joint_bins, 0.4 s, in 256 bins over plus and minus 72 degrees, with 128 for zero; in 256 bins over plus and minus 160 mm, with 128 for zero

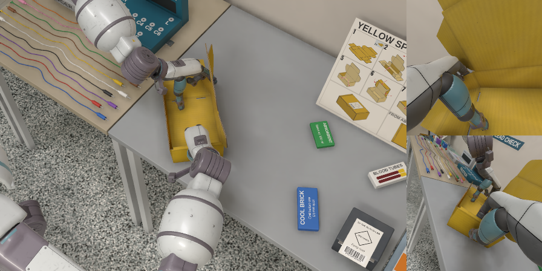R joints 76 53 -64 110 91 -45 -36, 639 -91 46, 9 22 -97, 24 94 23, 0, tips 22 48 152, 24 76 153, 9 58 77. L joints 107 46 -108 116 20 -68 112, 731 121 35, 25 -14 -96, -94 -26 -21, 79, tips 22 11 152, 22 -122 155, 8 -54 93. Torso joints 451. Base. Camera 326 -899 1483, 21 50 -84, 92 -39 0

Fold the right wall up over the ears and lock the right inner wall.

134 128 127 132 123 120 138 0 128 122 129 128 130 129 128 129 128 128 128 128 129 128 127 128 137 128 128 128 128 128 128 128 128 128 128 128 128 128
